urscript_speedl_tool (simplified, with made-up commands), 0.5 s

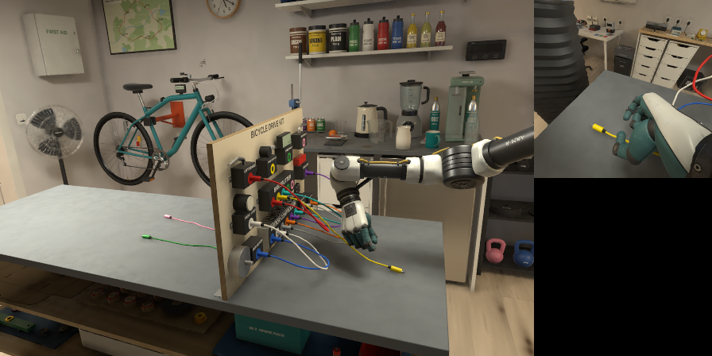R 269 496 936, 45 87 -18, -35 0 -93, 12, tips 17 28 106, 18 66 108, 6 43 74, -10 40 66, -21 39 60. Base. Camera 560, -2 29 96, 100 5 0

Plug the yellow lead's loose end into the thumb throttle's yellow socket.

speedl(in_tool([0.020, 0.003, 0.031, -0.02, 0.00, 0.05]), a=5)
rq_move(224)
set_thumb([0.000, 0.000, 0.000])
set_index([0.000, 0.000, 0.000])
set_middle([0.000, 0.000, 0.000])
set_ring([0.000, 0.000, 0.000])
set_little([0.000, 0.000, 0.000])
set_base([0.000, 0.000, 0.000])
